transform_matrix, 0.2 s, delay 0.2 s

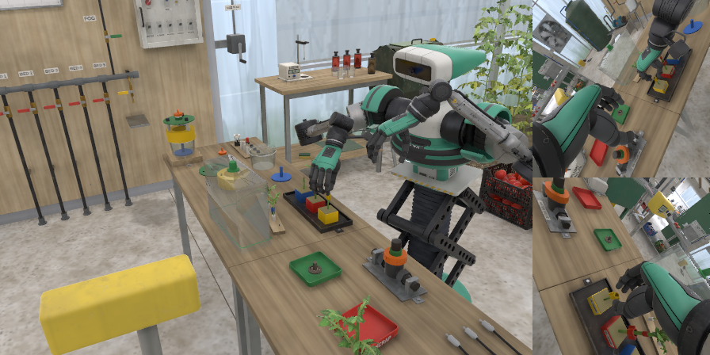R 520 -58 120, 4 -2 -100, 95 32 4, 21, tips 14 29 124, 21 65 125, 4 64 125, -12 82 122, -27 86 110. L 496 141 279, 7 -1 -100, -64 76 -5, 58, tips 15 -10 124, 21 -83 126, 4 -83 126, -12 -84 122, -28 -85 109. Base. Camera 1436 803 743, -56 -72 -42, -78 63 -5
right matrix: -0.314 0.948 0.044 0.520 0.949 0.315 -0.017 -0.058 -0.030 0.036 -0.999 0.120; gripper: 0.021; thumb: 0.014 0.029 0.124; index: 0.021 0.065 0.125; middle: 0.004 0.064 0.125; ring: -0.012 0.082 0.122; little: -0.027 0.086 0.110
left matrix: -0.763 -0.642 0.072 0.496 -0.644 0.765 -0.009 0.141 -0.050 -0.053 -0.997 0.279; gripper: 0.058; thumb: 0.015 -0.010 0.124; index: 0.021 -0.083 0.126; middle: 0.004 -0.083 0.126; ring: -0.012 -0.084 0.122; little: -0.028 -0.085 0.109
base: 0.000 0.000 0.000

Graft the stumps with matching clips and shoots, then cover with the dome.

right matrix: -0.313 0.947 0.065 0.520 0.948 0.316 -0.039 -0.056 -0.058 0.049 -0.997 0.122; thumb: 0.014 0.028 0.124; index: 0.022 0.065 0.125; ring: -0.012 0.075 0.122; little: -0.028 0.078 0.109
left thumb: 0.015 -0.010 0.125; little: -0.028 -0.086 0.109
